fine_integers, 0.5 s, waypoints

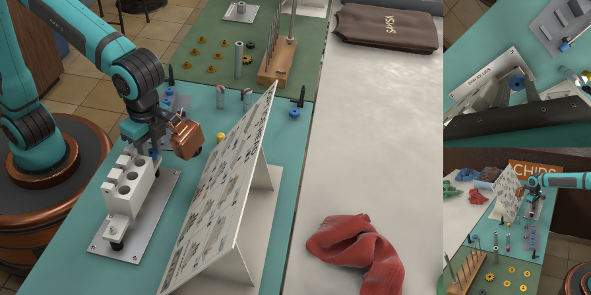R 656 -178 882, 0 0 -100, 27 96 0, 28. Camera 1050 -754 1572, -25 67 -70, 93 36 0
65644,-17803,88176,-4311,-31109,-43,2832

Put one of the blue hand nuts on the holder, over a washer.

65695,-17778,88009,-12396,-28851,-53,4333
